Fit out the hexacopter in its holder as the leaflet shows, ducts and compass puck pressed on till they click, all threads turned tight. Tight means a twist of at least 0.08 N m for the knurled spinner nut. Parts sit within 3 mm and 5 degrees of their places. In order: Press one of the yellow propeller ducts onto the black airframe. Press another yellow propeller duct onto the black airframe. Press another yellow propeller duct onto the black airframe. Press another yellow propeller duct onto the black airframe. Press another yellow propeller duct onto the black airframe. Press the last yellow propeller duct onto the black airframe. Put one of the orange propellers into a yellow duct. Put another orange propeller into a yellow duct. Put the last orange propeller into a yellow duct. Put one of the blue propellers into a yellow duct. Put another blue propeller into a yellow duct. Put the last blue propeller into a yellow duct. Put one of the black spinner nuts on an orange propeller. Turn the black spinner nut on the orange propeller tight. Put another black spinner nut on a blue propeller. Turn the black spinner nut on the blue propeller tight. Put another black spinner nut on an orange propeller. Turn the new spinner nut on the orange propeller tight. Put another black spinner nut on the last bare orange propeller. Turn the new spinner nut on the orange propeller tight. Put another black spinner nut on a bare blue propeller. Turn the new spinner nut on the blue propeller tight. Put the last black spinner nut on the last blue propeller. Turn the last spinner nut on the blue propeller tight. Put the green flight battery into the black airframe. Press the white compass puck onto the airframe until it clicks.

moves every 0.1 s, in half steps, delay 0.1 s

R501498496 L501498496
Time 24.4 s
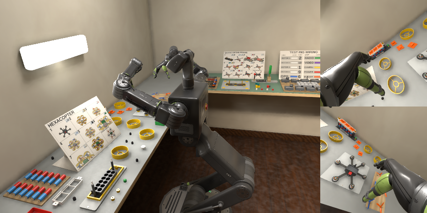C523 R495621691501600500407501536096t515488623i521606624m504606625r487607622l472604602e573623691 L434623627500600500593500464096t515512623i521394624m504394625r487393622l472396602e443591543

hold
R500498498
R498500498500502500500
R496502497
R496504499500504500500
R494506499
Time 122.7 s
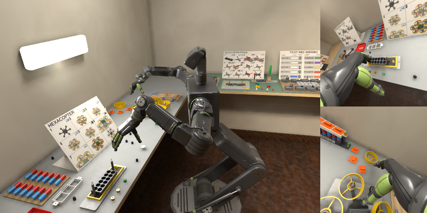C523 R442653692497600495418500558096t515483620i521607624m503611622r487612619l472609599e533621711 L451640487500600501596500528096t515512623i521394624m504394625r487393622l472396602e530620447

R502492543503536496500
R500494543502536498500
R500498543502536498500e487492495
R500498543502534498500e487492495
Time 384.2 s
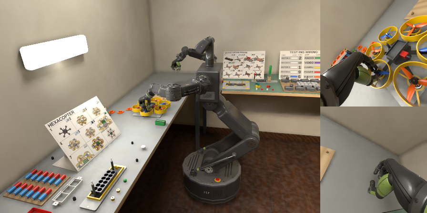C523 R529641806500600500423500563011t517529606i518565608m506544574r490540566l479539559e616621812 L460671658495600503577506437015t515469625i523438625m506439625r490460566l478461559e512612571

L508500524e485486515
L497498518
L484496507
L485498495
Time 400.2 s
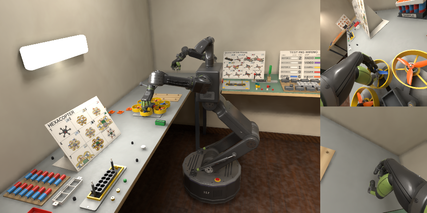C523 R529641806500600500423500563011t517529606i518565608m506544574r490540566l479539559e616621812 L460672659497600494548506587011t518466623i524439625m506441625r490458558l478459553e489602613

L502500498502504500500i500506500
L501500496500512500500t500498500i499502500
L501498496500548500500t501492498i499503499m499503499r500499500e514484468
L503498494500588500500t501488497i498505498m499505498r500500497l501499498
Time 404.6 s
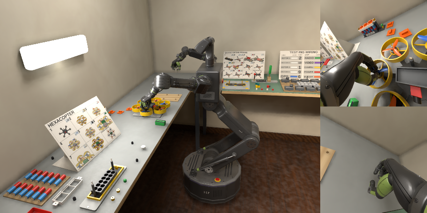C523 R529641806500600500423500563011t517529606i518565608m506544574r490540566l479539559e616622812 L461672658494600498599506515007t518464623i523441624m506442624r490459558l479459552e499602590

L497498495502590502500t498491497i500505499r499499499l500499499
L497498495502580500500e541518453
L496496497502560500500i499506498m500503499
L496496499502530500500t496493498i499507498
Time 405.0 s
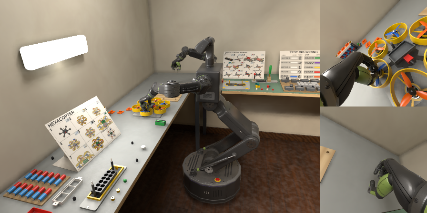C523 R529641805500600500423500563011t517529606i518565608m506544574r490540566l479539559e616622812 L461672657495600502585505447005t519462622i524441625m506444623r490458556l478458551e511608573

L498498500t494492498
hold
hold
L498498498500486500500t496496499i499504499m500501500
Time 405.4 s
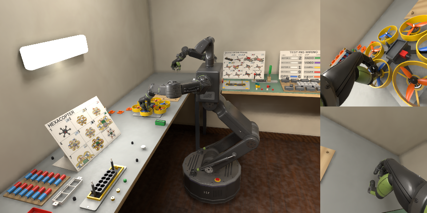C523 R529641805500600500423500563011t517529606i518565608m506544574r490540566l479539559e616621812 L460672657496600503577505437004t520462623i524441625m506445623r490458556l478458551e512609572

L498500498500468500500t499500500i500501500m500501500e491512506
L500500498500444502500t500502500i500498500m500498500e479516514
L500498498500426502500t500504500i500496500m500496500
L500494502500428502500
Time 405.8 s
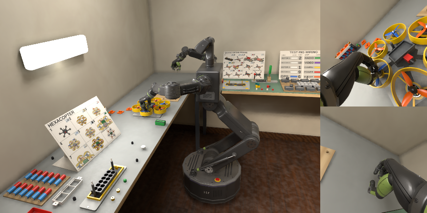C523 R529641806500600500423500563011t517529606i518565608m506544574r490540566l479539559e616622812 L461672657495600502590506457007t520463624i524440626m506444624r490458556l478458551e510611574

L502492502500436502500m500498500
L502494502500462500500
hold
Lt499501500m500498500r500501502l500501501
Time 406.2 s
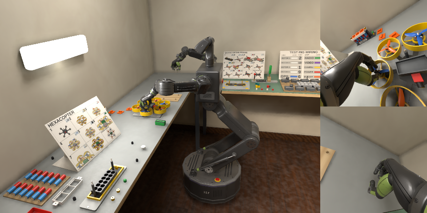C523 R529641806500600500423500563011t517529606i518565608m506544574r490540566l479539559e616622812 L460671658493600500600507500013t520467624i524437625m506441624r490458556l478458551e502608583

hold
L502498498500496500500t496502501i499501500m500497502r500502509l501503508
L502500498500480500500r500501506l501502505
L502504500500458500500i500501500m500499501
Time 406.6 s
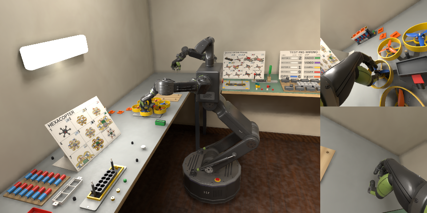C523 R529641805500600500423500563011t517529606i518565608m506544574r490540566l479539559e616622812 L461671657494600500600506504016t517468624i524437625m506438625r490460562l479461556e500607585

L502504502500426500500t499500500r500500502l500500502
L499502504500398500500e448488604
L499502504498386500500r500500502e454486615
L500500502498392500500l501500501e473464609
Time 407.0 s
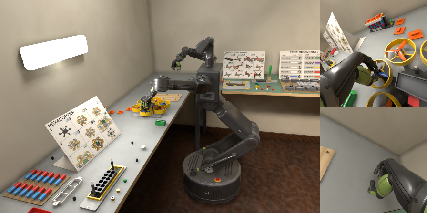C523 R529641806500600500423500563011t517529606i518565608m506544574r490540566l479539559e616622812 L461672658495600498585506552016t515469625i524438625m506438625r490460565l478461558e493605599

L502500500498432502500
L500498498e499484528
Le501494506
hold
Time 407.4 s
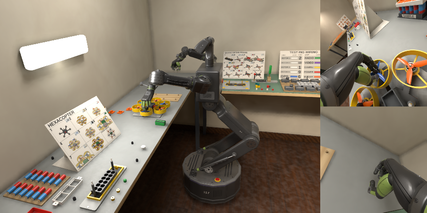C523 R529641806500600500423500563011t517529606i518565608m506544574r490540566l479539559e616622812 L461672659496600494548507588016t515469624i524438625m506438625r490460566l479461559e489600614

L500500498
Lt500495500i500505500m500505500
hold
L500500498502502498500t500495500i500506500m500505500
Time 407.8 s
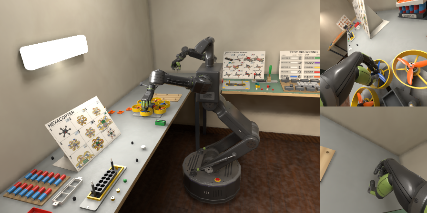C523 R529641806500600500423500563011t517529606i518565608m506544574r490540566l479539559e616622812 L461672659496600494548507587014t515468624i524439626m506439625r490460566l479461559e489600614

L501502496502504498500t500495500i500506500m500505500
L501502496500512500500t501497499i499502499m500502499
L500502498500548500500t501491497i498504498m500503498r500500498l500499499
L501502496502588498500t502486495i498506497m500504497r500500497l500500497
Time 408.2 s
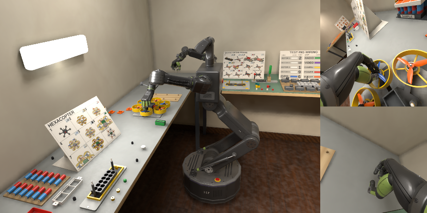C523 R529641806500600500423500563011t517529606i518565608m506544574r490540566l479539559e616622812 L461672658496600495552507585007t515465625i525443626m506443626r490460566l479461559e490600613

L501502494502608498500t502485495i499507497m500505497
L501502494500614500500t501485495i499507498m500506498r500500497l501500497e547512389
L501500496500614500500t499486495m500504499r500500497
L500498500500456500500t496486495m500502499l501499498
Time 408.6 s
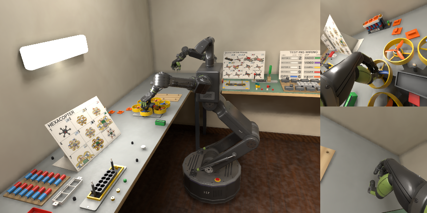C523 R529641806500600500423500563011t517529606i518565608m506544574r490540566l479539559e616622812 L461672658494600498596506528004t519463624i524443625m506446624r490460563l479461556e497601593

Lt493487495i498509496r500499497l500499498
hold
Li498508497r500499497l500500498
hold
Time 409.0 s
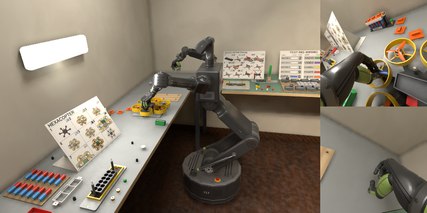C523 R529641806500600500423500563011t517529606i518565608m506544574r490540566l479539559e616622812 L461672659495600497589506545004t516463624i524443625m506445624r490459559l479460554e494601599

Li498507498m500504499r500499498l500499498
hold
hold
L499498496502484500500t498493498i499504499m500502499
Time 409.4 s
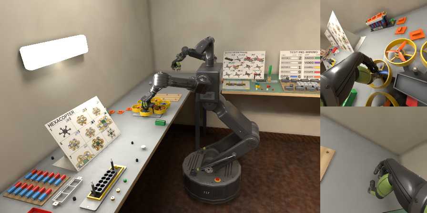C523 R529641806500600500423500563011t517529606i518565608m506544574r490540566l479539559e616622812 L461672658495600497589506546004t516463624i524443625m506445625r490458557l478459551e494601599

L499498496502466502500t501500500i501500500m500500499l500501501
L499498496500444502500t500502500i500498500m500498500e483494550
L498498498500430500500t500503500i500495500m500495500
L498494500500438500500t500505499i500493499m500493500r500501502l501500502
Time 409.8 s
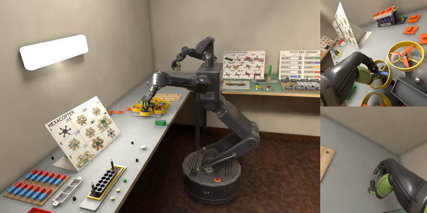C523 R529641806500600500423500563011t517529606i518565608m506544574r490540566l479539559e616622812 L461672658495600497575506566008t516466625i524443626m506444624r490458557l478460552e492600605

L500492500500456500500t500505500i500494500l500500503
L500494498500476500500t499503500i500497500m500496501r500501506l500501503
Ll501502503
Lr500500503l501501503
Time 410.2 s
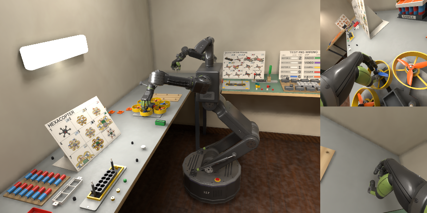C523 R529641806500600500423500563011t517529606i518565608m506544574r490540566l479539559e616622812 L460671658496600495547506588020t516471624i524436625m506437625r490459560l478460555e489601612

Lr500500502l501501502
L502496498t500501500i500498500m500498500r500500502l500500502
L502476498r500500502
L501452494500502500500r500500502e515462495
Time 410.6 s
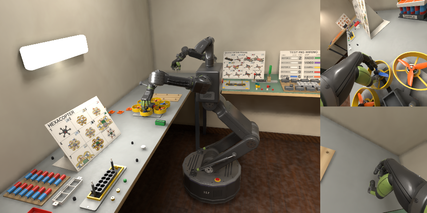C523 R529641806500600500423500563011t517529606i518565608m506544574r490540566l479539559e616622812 L460670658497600495547506588022t515471624i524435625m506435625r490460564l479462558e489601612

L498432479500508500500l500499501e528442479
L497422463500512500500
L494434436500514500500
L490454415500516500500
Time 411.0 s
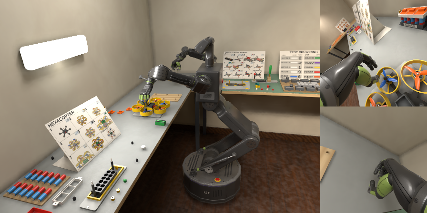C523 R529641806500600500423500563011t517529606i518565608m506544574r490540566l479539559e616622812 L460656653496600495553506585023t515472624i524434625m506434625r490460566l478461559e495592607

L485474404500516500500
L486488402500514500500
L486496400500514500500
L486500400500516500500
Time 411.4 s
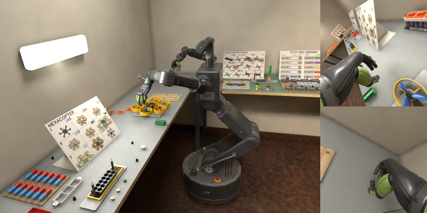C523 R529641805500600500423500563011t517529606i518565608m506544574r490540566l479539559e616622812 L456651632496600496562506578023t515472624i524434625m506434625r490460566l478461559e504594586

L487500398500516500500
L486500400498516502500
L486500402498516502500
L486500402500516500500
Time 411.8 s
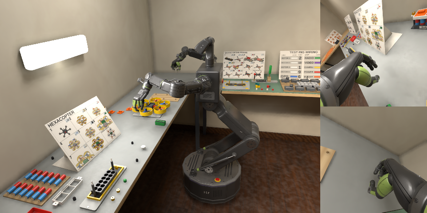C523 R529641805500600500423500563011t517529606i518565608m506544574r490540566l479539559e616622812 L453651609495600496572506569023t515472624i524434625m506434625r490460566l478461559e518606568

L486500400500514500500
L486500400500516502500
L486500402498516502500
L486504400498516500500
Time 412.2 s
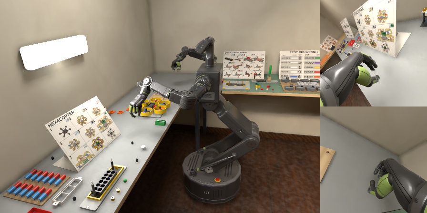C523 R529641805500600500423500563011t517529606i518565608m506544574r490540566l479539559e616622812 L450651587494600498579506560023t515472624i524434625m506434625r490460566l478461559e531621558

L485516406500516500500
L486532412500516502500
L489554427498516502500e532540494
L492572444498514502500e531538496
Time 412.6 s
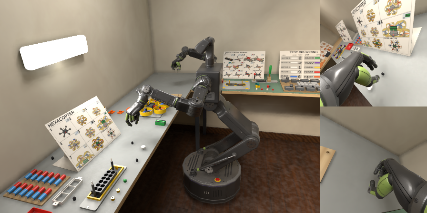C523 R529641805500600500423500563011t517529606i518565608m506544574r490540566l479539559e616622812 L447659565494600498587506549023t515472624i524434625m506434625r490460566l478461559e541633555

L494582466500514502500e529522495
L497580483500512502500
L501566494500508500500
L502546500e507494497
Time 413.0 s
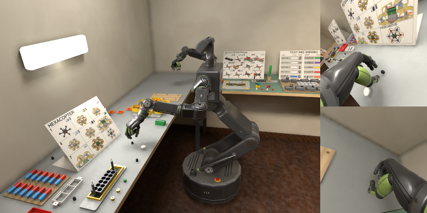C523 R529641805500600500423499563011t517529606i518565608m506544574r490540566l479539559e616622812 L446674559494600498591507542023t515472624i524434625m506434625r490460566l478461559e546636554

L502522502e507492497
hold
hold
hold
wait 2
